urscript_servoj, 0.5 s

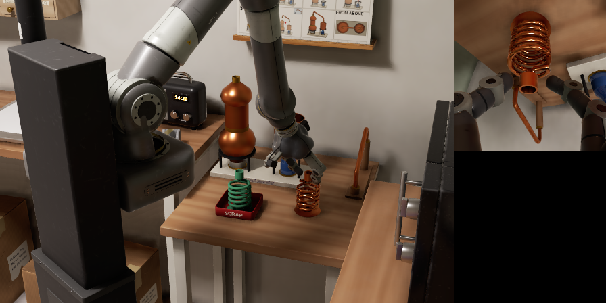R joints 6 42 5 124 16 -16 -99, 607 -8 124, 46 -1 -89, 2 100 0, 42, tips 0 -34 176, 30 124 157, 0 31 177, -30 125 157. Torso joints 853. Base. Camera -614 -1060 939, 60 68 -42, 74 -67 -2
servoj([0.0965, 0.7298, 0.0896, 2.1708, 0.2709, -0.2767, -1.7352])
rq_move(185)
set_thumb([0.000, -0.034, 0.176])
set_index([0.030, 0.124, 0.157])
set_middle([0.000, 0.031, 0.177])
set_ring([-0.030, 0.125, 0.157])
set_torso([0.853])
set_base([0.000, 0.000, 0.0000])

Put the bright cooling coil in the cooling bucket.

servoj([0.0973, 0.7349, 0.0906, 2.1686, 0.2700, -0.2820, -1.7329])
rq_move(203)
set_thumb([0.000, -0.028, 0.176])
set_middle([0.000, 0.025, 0.178])
set_ring([-0.030, 0.124, 0.157])
